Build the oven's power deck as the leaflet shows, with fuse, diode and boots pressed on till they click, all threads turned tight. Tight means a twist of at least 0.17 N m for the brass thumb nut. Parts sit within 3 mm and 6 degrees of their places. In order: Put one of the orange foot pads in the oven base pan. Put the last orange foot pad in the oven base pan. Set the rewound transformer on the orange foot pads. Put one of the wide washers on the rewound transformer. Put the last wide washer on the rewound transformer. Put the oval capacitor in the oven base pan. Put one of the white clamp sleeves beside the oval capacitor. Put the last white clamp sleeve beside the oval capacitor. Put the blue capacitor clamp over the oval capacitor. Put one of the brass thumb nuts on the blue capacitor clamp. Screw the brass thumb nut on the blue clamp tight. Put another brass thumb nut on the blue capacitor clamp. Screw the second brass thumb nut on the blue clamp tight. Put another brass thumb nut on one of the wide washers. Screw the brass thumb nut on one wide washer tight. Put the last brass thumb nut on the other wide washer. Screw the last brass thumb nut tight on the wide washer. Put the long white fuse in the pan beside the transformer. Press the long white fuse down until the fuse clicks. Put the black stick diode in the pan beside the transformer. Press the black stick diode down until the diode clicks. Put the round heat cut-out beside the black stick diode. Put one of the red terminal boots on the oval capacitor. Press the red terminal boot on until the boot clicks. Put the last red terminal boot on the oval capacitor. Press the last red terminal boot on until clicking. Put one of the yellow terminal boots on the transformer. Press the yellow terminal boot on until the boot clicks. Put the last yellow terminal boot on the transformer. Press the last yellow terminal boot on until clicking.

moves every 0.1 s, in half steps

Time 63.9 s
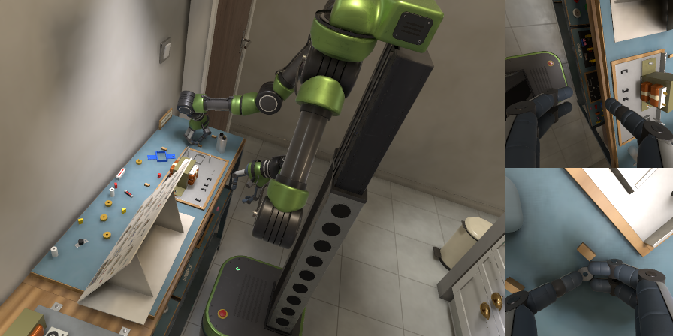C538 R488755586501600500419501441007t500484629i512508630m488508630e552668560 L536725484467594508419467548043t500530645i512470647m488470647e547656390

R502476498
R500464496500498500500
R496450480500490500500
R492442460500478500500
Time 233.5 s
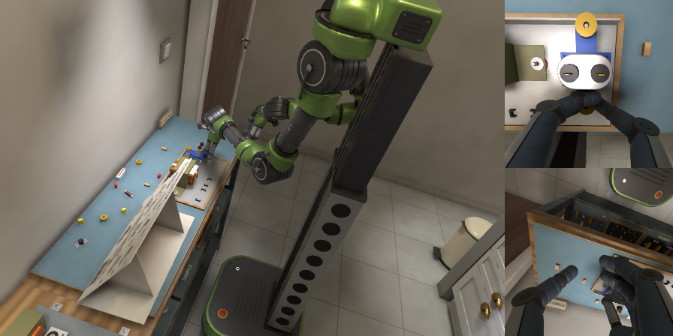C538 R541725576467594509515514402028t500476645i512522646m488522647e646657553 L505742553489599502533501595003t500514643i512506637m488482646e551674463

Lt500502500i500498500m500498500
Lt500502500i500496501m500496500
Lt500503500i500495501m500496500
L502500496t500514501i500471507m500488500
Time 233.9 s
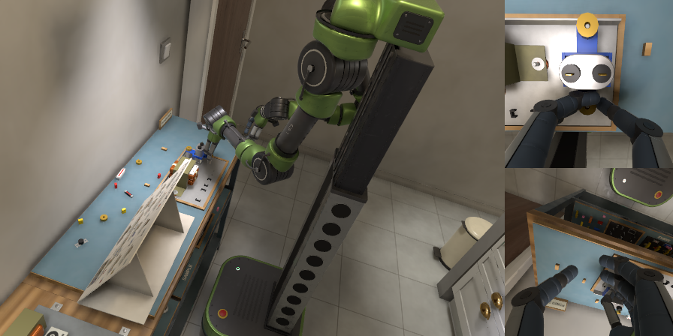C538 R541725576467594509515514402028t500476645i512522646m488522647e646657553 L504742553489599502533501594011t500519644i512504637m488477646e551674463

Lt500523501i500456508m500485500
Lt500518501i500450508m500489500
Lt500508501i500461504
Li500491501
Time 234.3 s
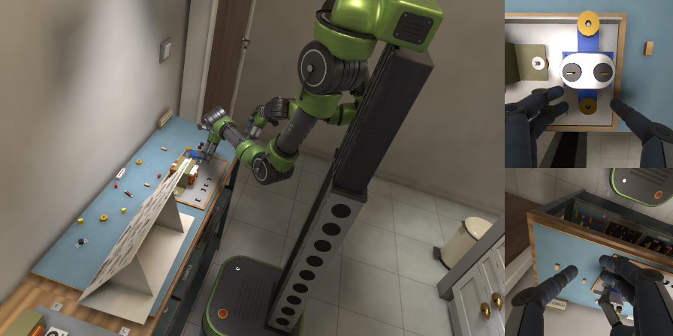C538 R541725576467594509515514402028t500476645i512522646m488522647e646657553 L505742552489599502533501594060t500537645i512455646m488465646e551674463

Lt500496500i500506501m500504500
L504494498t500495500i500513501
L506490498t500495500i500512500m500505500
L506494496t500495500i500505500m500504500
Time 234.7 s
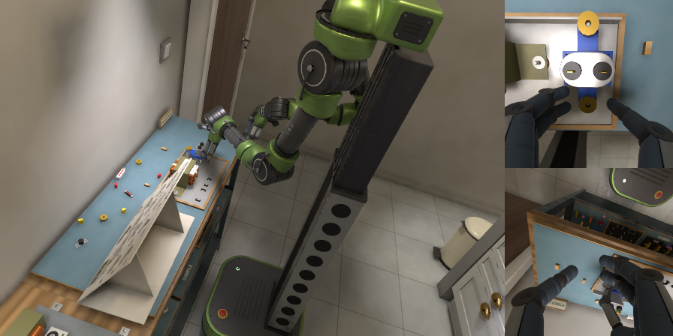C538 R541725576467594509515514402028t500476645i512522646m488522647e646657553 L505741553489599502533501595047t500532645i512467646m488469646e552674463

L504500496502496500500t500495500i500507500m500504500
L502504496504472498500t500495500m500504500
L500502498508446498500t500495500m500504500
L500500498508430498500t500495500i500505500m500504500
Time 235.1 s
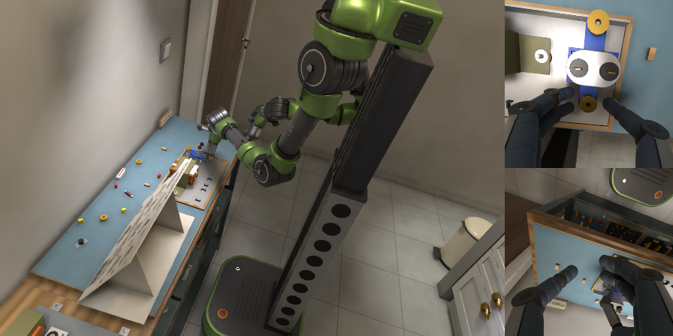C538 R541725576467594509515514402028t500476645i512522646m488522647e646657553 L505742552490599503522500597037t500527645i512472646m488473646e553674461

L500500498508430498500t500495500i500505500m500504500
L502498500506450500500t500495500i500505500m500504500
Lt500495500i500505500m500504500
Lt500495500i500505500m500504500
